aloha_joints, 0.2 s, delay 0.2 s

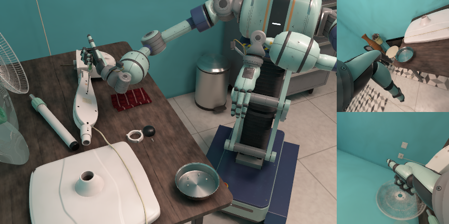R joints 39 55 -35 76 131 105 4, 517 -693 286, 46 -80 38, -88 -47 8, 0, tips 68 94 80, 22 39 60, 5 38 58, -12 34 51. L joints 92 14 -81 107 57 -98 87, 518 -42 222, 0 0 -100, -100 0 0, 96, tips 15 12 123, 21 -106 124, 4 -106 125, -13 -107 122. Torso joints 315. Camera 1496 97 982, -71 -29 -64, -38 93 0
[1.614, 0.252, -1.414, 1.860, 0.989, -1.718, 1.517, 1.00, 0.015, 0.012, 0.123, 0.021, -0.106, 0.124, 0.004, -0.106, 0.125, -0.013, -0.107, 0.122, 0.676, 0.966, -0.618, 1.318, 2.288, 1.836, 0.068, 0.00, 0.068, 0.094, 0.080, 0.022, 0.039, 0.060, 0.005, 0.038, 0.058, -0.012, 0.034, 0.051, 0.315]

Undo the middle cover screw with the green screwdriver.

[1.610, 0.253, -1.417, 1.861, 0.986, -1.716, 1.519, 1.00, 0.015, 0.012, 0.123, 0.021, -0.106, 0.124, 0.004, -0.106, 0.125, -0.013, -0.107, 0.122, 0.880, 0.692, -0.366, 0.861, 1.988, 1.968, 0.029, 0.00, 0.064, 0.096, 0.080, 0.022, 0.044, 0.057, 0.005, 0.043, 0.053, -0.013, 0.039, 0.047, 0.317]
